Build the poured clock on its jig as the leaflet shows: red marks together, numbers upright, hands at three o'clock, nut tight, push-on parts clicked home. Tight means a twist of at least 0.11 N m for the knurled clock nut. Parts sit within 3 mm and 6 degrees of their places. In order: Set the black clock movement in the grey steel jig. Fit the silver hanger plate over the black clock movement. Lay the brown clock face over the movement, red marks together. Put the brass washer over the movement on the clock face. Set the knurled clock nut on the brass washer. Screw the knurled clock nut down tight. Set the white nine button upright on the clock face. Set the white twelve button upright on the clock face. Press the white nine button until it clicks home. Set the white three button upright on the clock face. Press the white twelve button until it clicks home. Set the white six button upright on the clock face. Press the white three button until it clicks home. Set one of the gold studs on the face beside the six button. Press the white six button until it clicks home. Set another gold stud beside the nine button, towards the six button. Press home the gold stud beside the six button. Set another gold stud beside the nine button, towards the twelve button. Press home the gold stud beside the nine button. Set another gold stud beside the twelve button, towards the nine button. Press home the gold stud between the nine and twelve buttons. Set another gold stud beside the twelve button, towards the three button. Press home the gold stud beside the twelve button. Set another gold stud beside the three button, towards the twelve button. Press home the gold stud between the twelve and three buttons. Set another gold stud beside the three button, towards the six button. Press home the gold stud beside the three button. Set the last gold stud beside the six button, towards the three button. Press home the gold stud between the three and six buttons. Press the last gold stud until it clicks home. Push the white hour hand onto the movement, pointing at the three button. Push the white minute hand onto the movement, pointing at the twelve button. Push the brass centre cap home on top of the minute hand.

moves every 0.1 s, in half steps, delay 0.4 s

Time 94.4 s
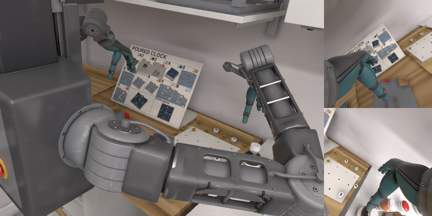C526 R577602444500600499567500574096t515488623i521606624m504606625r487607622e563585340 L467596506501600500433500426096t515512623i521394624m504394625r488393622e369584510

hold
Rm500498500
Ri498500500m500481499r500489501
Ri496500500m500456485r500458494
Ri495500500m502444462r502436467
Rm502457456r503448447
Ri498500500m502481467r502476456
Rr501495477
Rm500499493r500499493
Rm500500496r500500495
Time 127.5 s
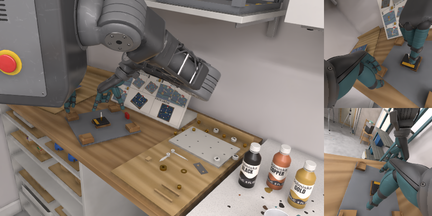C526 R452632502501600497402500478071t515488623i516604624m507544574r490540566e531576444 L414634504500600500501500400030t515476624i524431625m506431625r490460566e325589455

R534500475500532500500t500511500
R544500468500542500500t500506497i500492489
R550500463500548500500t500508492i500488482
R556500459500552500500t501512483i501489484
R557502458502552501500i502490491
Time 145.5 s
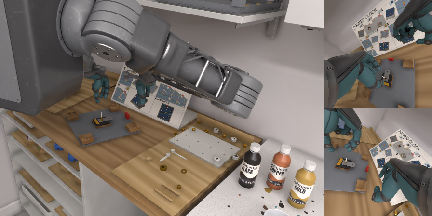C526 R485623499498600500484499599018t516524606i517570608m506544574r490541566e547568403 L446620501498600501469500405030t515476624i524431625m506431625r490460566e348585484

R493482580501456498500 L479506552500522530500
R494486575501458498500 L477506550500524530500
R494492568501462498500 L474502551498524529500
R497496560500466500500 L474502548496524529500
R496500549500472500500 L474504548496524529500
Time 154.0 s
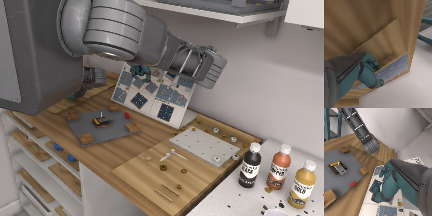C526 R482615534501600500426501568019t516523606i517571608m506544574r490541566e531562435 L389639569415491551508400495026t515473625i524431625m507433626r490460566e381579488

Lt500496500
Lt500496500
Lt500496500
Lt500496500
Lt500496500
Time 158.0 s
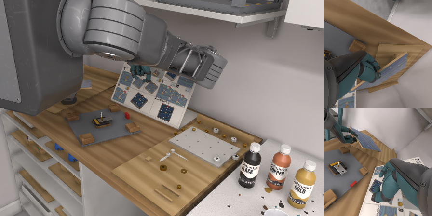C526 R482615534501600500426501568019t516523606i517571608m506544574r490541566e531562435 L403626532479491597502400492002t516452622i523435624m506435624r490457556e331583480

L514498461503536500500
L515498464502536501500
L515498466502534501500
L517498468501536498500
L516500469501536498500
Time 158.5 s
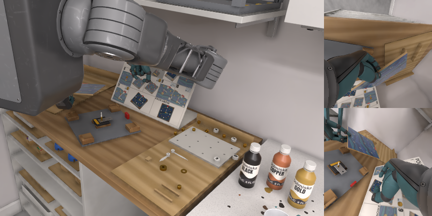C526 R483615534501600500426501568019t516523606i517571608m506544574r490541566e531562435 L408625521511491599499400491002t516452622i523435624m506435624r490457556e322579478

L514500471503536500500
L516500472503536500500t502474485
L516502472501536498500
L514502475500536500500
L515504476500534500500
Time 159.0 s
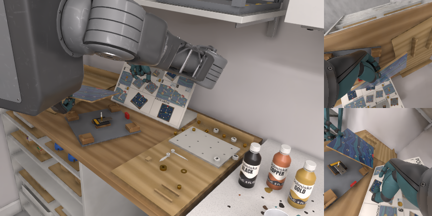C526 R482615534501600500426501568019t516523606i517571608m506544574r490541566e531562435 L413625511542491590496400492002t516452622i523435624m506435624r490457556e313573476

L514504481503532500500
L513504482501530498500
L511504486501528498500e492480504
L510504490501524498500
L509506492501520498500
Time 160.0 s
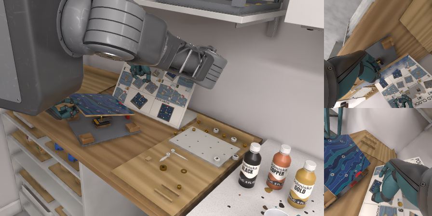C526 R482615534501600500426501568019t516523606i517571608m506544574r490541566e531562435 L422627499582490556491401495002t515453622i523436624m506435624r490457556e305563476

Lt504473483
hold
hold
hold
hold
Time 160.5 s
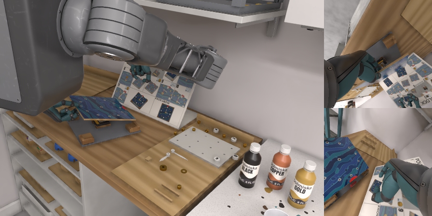C526 R483615534501600500426501568019t516523606i517571608m506544574r490541566e531562435 L423629497586490550491401495002t515453622i523436624m506435624r490457556e305563476

hold
L500506500502500497500
L500514500501500496500
L500518497499500494500
L501516498499500494500
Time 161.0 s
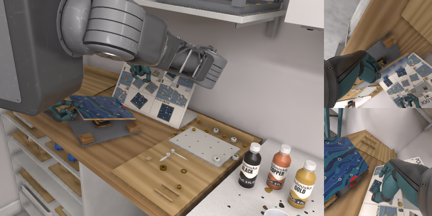C526 R482615534501600500426501568019t516523606i517571608m506544574r490541566e531562435 L423629497586490550491401495002t515453622i523436624m506435624r490457556e305562476

L500516500501500496500
L500516500
L500514500
L500514500
L500514500
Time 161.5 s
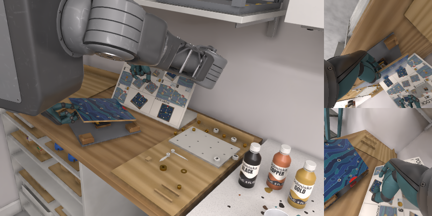C526 R482615534501600500426501568019t516523606i517571608m506544574r490541566e531562435 L422632497586488550488401495002t515453622i523436624m506435624r490457556e305565475

L500514500
L502514501500500500500
L502512501499500502500
L502512501498500506500
L500512503497500510500
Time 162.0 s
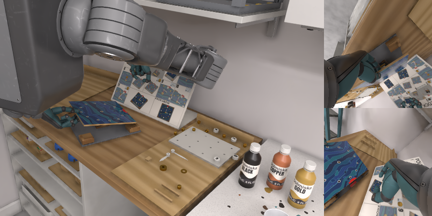C526 R482615534501600500426501568019t516523606i517571608m506544574r490541566e531562435 L422636497586487550488401495002t515453622i523436624m506435624r490457556e306567474

L502512501495500514500
L502512501493500512500
L503512500493500512500t503475485
L502512501496500512500
L502508501497500508500
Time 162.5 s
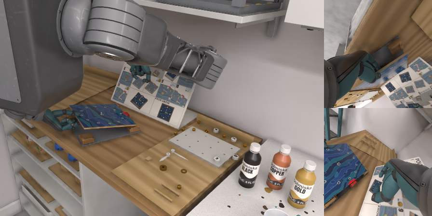C526 R482615534501600500426501568019t516523606i517571608m506544574r490541566e531562435 L423640497586492550492400497001t515452621i523436624m506436624r490457556e308568475

L502502501
Lt503476486i499515494m499514494
hold
hold
hold
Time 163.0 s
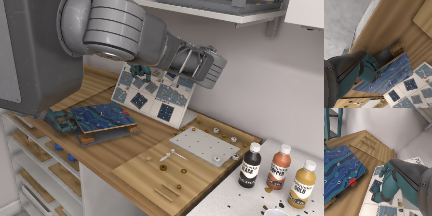C526 R482615534501600500426501568019t516523606i517571608m506544574r490541566e531562435 L423643497587503550503400502000t515451621i523436624m506436624r490457556e310567478

hold
hold
L503500502
hold
L502500501
L500500500
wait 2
L501500498
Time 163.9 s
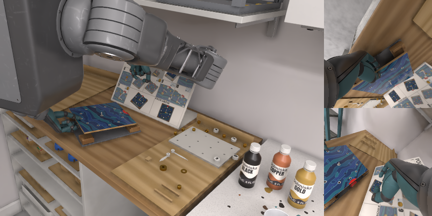C526 R482615534501600500426501568019t516523606i517571608m506544574r490541566e531562435 L423643497587503550503400502000t515451621i524436624m506436624r490457556e310566479

hold
L504498498
hold
hold
L502500501
L500500503
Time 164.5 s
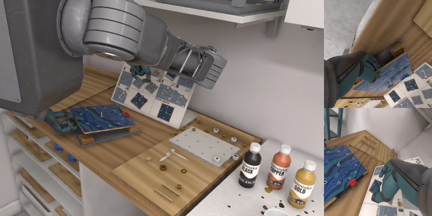C526 R482615534501600500426501568019t516523606i517571608m506544574r490541566e531562435 L423644497587503550503400502000t515451621i524436624m506436624r490457556e310567478

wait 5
Lt503477487i498515494
hold
hold
L502500501500500500500t502488494i499508497m500507497
Lt500499500i500499500m500500501
Lt500502500i500498500m500498500
L502500501499500502500t500504500i500496500m500496500
L502500501498500506500t500516501i500492501m500492500r500501502
L503500502493500512500t500521502i500490501m500490501r500501505
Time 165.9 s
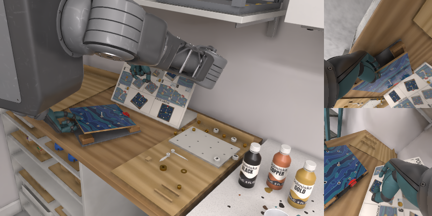C526 R482615534501600500426501568019t516523606i517571608m506544574r490541566e531562435 L423643497587504550503400502001t515452621i523436624m506436624r490457556e310566479

L502500501488500519500t500517502i500494501m501489501r500501505
L502502501485500524500t500510502i500501501m501489501r500501505
L503504500485500526500t500504501i500506501r500501505
L504504501485500526500i500506500m500493500r500501504
L504504501484500525500i500506499r500501503
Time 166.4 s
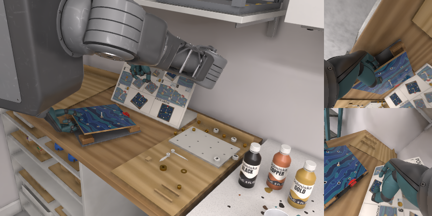C526 R482615534501600500426501568019t516523606i517571608m506544574r490541566e531562435 L423643498586510550509401506027t515469623i524426625m506429624r490458559e311565481

L504504501482500527500m500494501
L504506501484500528500m500495501
L506506502484500528500i500503500m500496501e548478536
L504508501484500525500
L506508502484500525500
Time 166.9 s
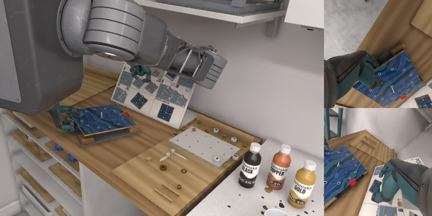C526 R483615534501600500426501568019t516523606i517571608m506544574r490541566e531562435 L424645498581536547531407518034t515475624i524430625m506424625r490460565e318559489

L506508502485500526500m500495501
L506508502485500526500
L504508501487500520500
L502506501491500516500i499501499m501493502
L499506502
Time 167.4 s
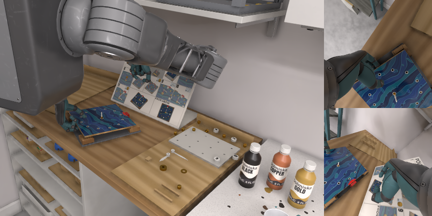C526 R482615534501600500426501568019t516523606i517571608m506544574r490541566e531562435 L425647499570560540551420530032t515475624i524432626m506426625r490460566e329554498

L498504503i499500500
L499504502500500500500m500493501
L500504500m500492501
L501504496
L502504494
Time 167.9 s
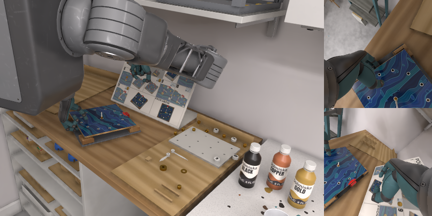C526 R483615534501600500426501568019t516523606i517571608m506544574r490541566e531562435 L425648499560572535562431536031t515475624i523432625m506426625r490460566e338551502

L501504496
L496504495i501501499m500492501
L484504491e490496497
L472504484
L464502481500498500500
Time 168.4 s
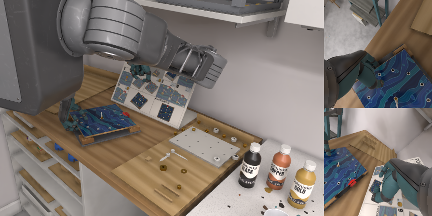C526 R482615534501600500426501568019t516523606i517571608m506544574r490541566e531562435 L425648499560572534563431536032t515475624i523431626m507426626r490460566e339551502

L466496482499498502500
L478480489494500511500i500499501
L494460498488500519500m500503500
L506444505485500524500m500510499
L508442503484500528500m500512499
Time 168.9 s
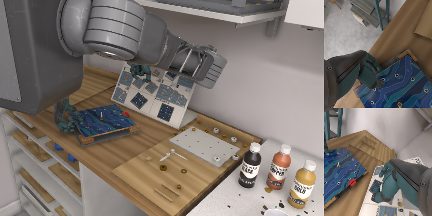C526 R482615534501600500426501568019t516523606i517571608m506544574r490541566e531562435 L420648496560573534563431537034t515475624i524432625m507421626r490460566e335550501

L508448503485500526500
L508458503487500520500
L503476502
L502492501498500503500
hold
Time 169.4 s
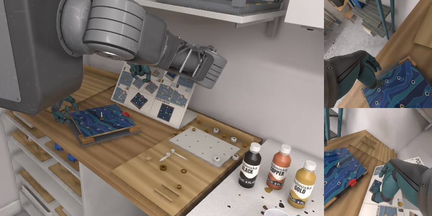C526 R482615534501600500426501568019t516523606i517571608m506544574r490541566e531562435 L418637495544586526574449543031t515475624i524430626m507428626r490460566e338544503

hold
hold
hold
hold
Lt504499500i500496500m500499500
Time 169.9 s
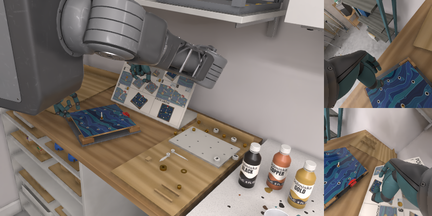C526 R483615534501600500426501568019t516523606i517571608m506544574r490541566e531562435 L419633495538590522577456545030t515475624i524430626m507430625r490460566e342542505

Lt528487498i501477500m500488503r500501507
Lt547466486i502454492m500457502r498492533
Lt548448469i502437475m499439492r495451553
Lt523439457i501451474m498437479r492407533
Lt497449460i500475483r493407502
Lt490471476i500491491r498442481
Lt493491493i499500501m499497497r500484490
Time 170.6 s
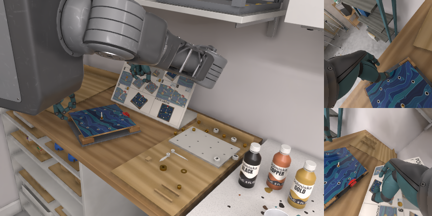C526 R483615534501600500426501568019t516523606i517571608m506544574r490541566e531562435 L419633495539590522577456545041t552457619i526398623m507404630r490459586e342542505

Lt498507506i494521517m499522513r501505503
Lt493522514i490555528m499569514r502545518
Lt481534513i492580522m501596481r506586497
Lt469543502i497570507m502577455r507587461
Lt470537493i501539499m502536454r505554451
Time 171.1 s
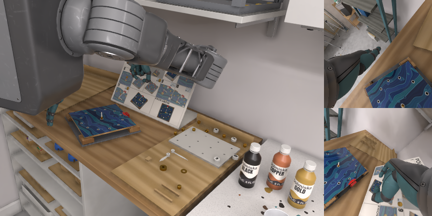C526 R482615534501600500426501568019t516523606i517571608m506544574r490541566e531562435 L419633495539590522577456545027t562399575i526360601m505354609r483362604e342542505

Lt480523493i501513498
Li500504499m501501492r501502490
Lt497503499i500502500r500500494
Lt497503498i500505499r500500495 B500500504
Lr500499496 B500500517
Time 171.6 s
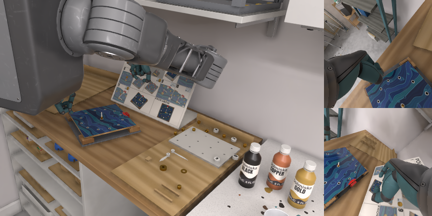C526 R482615534501600500426501568019t516523606i517571608m506544574r490541566e531562435 L419633495539590522577456545000t529448584i517446626m506456579r490460575e342542505

B500500535
B500500552
B500500563
B500500567
B500500565
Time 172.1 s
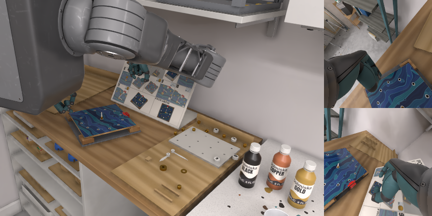C526 R479615536501600500425501566019t516523606i517571608m506544574r490541566e531562437 L416633495538590523576455547000t521455580i517452625m507456574r490460566e341542504

B500500557
B500500544
B500500526
hold
hold
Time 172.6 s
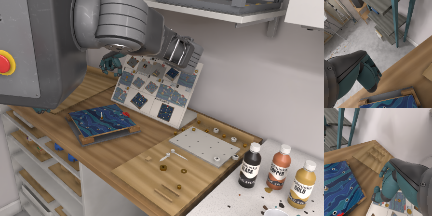C526 R446615546501600500412501547019t516523606i517571608m506544574r490541566e519562461 L394633493532590531564455563000t521456580i517452624m507456574r490460566e319542485

hold
hold
hold
R505498494500504500500 L506496509501490498500
R512498484500510500500 L512494521501478496500
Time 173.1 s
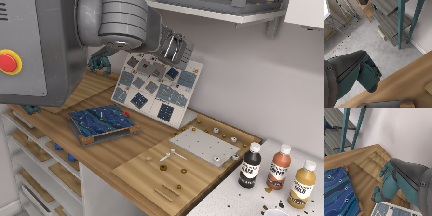C526 R437615548501600500409501542019t516523606i517571608m506544574r490541566e513562469 L388633491530590533560455567000t521456580i517452624m507456574r490460566e312542477

R522500474500518500500 L518490533502464494500
R528500466500524500500 L519488542500454493500
R535500456500530500500 L521482548499446492500
R544500448500536500500 L522480554498440489500
R550504440500542500500 L519478554497436490500
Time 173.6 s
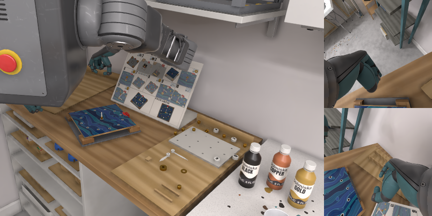C526 R438614546501600500411501546019t516523606i517571608m506544574r490541566e516562468 L389632494528589536552454572000t521456580i517452624m507456574r490460566e312542477

R553504432500544500500 L516478552496436489500e505498504
R557506428499548502500 L514478551492436487500
R559506424499552502500 L512478551490436487500
R561508421500554500500 L508478549487438488500
R563510420500554500500 L505478546487438488500
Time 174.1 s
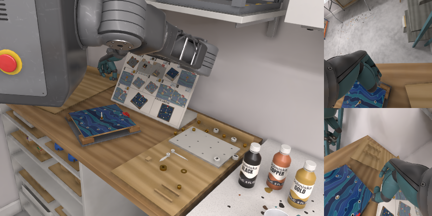C526 R448615533501600500429501571019t516523606i517571608m506544574r490541566e530562457 L394628508513588546506453588000t521456580i517452624m507456574r490460566e314544478

R564510421500556500500 L502478544484438488500
R564512421497556500500 L500478543482438487500e498498499
R564512421497554500500 L499478542481440486500
R563514422500554500500 L496478542480440487500
R563524432500556500500 L491480538477442488500
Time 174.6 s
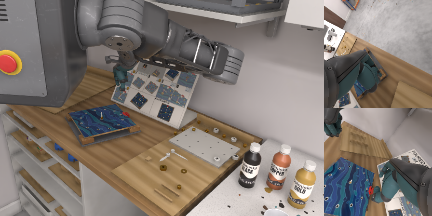C526 R464617512500600500468500595019t516523606i517571608m506544574r490541566e545561438 L396622520498592539452465580000t521456580i517452624m507456574r490460566e315545478

R565536446500556500500 L490480540476444485500
R566544455498554499500 L488482536476448485500
R567548450498554499500 L488486529480454487500e494502498
R568548443500556500500e510488477 L489488522483464490500
R568548436500556500500 L490490517486474492500
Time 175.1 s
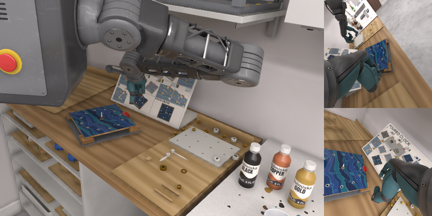C526 R480621493500600500517500599019t516523606i517571608m506544574r490541566e553555422 L395617529493598518414485548000t521456580i517452624m507456574r490460566e314545477

R569544432500554500500 L496496509491486496500
R569544424498554499500
R568540419500554500500
R566536415500552500500 L500500500
R564530411500550500500
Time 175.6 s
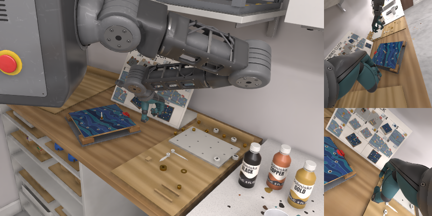C526 R497633479500600500561500579019t516523606i517571608m506544574r490541566e555553415 L392614535500600500402500518000t521456580i517452624m507456574r490460566e313547476

R563526410498550499500
R557524408498550499500
R552522407500548500500
R541518411500542500500
R529516424500536500500
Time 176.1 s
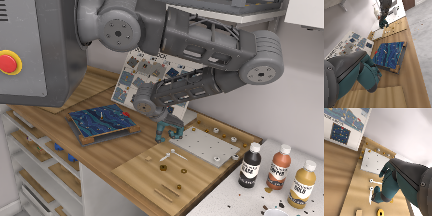C526 R516642455500600500592500540019t516523606i517571608m506544574r490541566e558544407 L392614535500600500401500517000t521456580i517452624m507456574r490460566e313547476

R514522451498524499500
R505528474498512499500
R500520490
hold
R502500501
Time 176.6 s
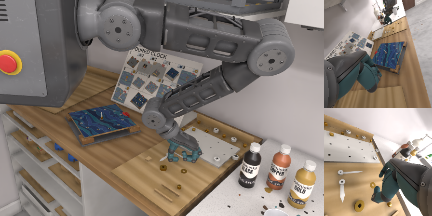C526 R525647435500600500600500508019t516523606i517571608m506544574r490541566e559539404 L392614535500600500402500517000t521456580i517452624m507456574r490460566e313547476

hold
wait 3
R502508504
R506518509
R505526514
R503526512
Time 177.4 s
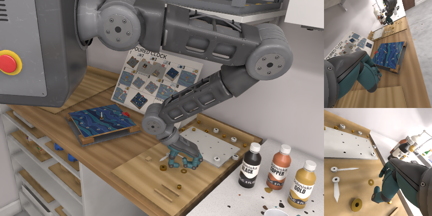C526 R525650433500600500600500505019t516523606i517571608m506544574r490541566e559541404 L392614535500600500402500517000t521456580i517452624m507456574r490460566e313547476

R503524510
R501518506
R500510503
hold
hold
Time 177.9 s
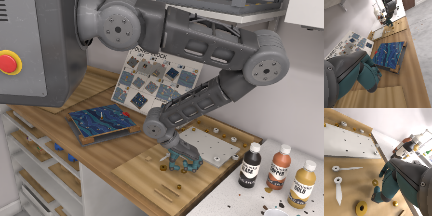C526 R526655436500600499600500505019t516523606i517571608m506544574r490541566e558545404 L392614535500600500402500517000t521456580i517452624m507456574r490460566e313547476

hold
hold
Ri500501500
hold
hold
R500502500
R500504500
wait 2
Ri499501501
hold
R500504500t501499500
hold
Rt501499501i499501502
hold
Rt501504501i500496502
Rt501505500i501496501
Ri501495500
Ri500495500
Rt500502500i500495500
